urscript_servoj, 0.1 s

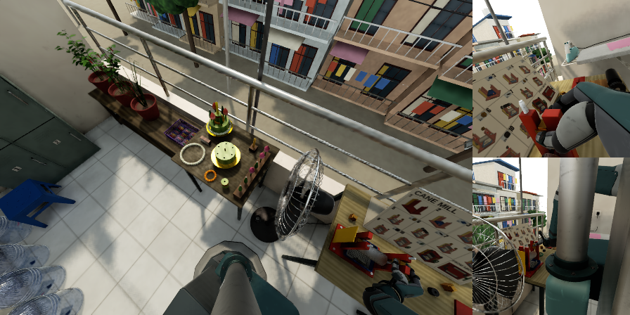R joints -50 63 99 -50 71, 466 544 145, -2 87 -49, 100 2 0, 19, tips 16 30 125, 21 64 126, 4 65 125. Torso joints 754. Base. Head 125 61. Camera -97 227 895, -28 40 -87, 82 57 0
servoj([-0.8751, 1.1076, 1.7335, -0.8680, 1.2414])
rq_move(203)
set_thumb([0.016, 0.030, 0.125])
set_index([0.021, 0.064, 0.126])
set_middle([0.004, 0.065, 0.125])
set_torso([0.754])
set_base([0.000, 0.000, 0.0000])
set_head([2.1819, 1.0638])

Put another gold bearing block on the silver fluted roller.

servoj([-0.8741, 1.1553, 1.7014, -0.8837, 1.2414])
rq_move(243)
set_thumb([0.017, 0.040, 0.122])
set_index([0.021, 0.057, 0.123])
set_middle([0.004, 0.062, 0.124])
set_head([2.1802, 1.0637])
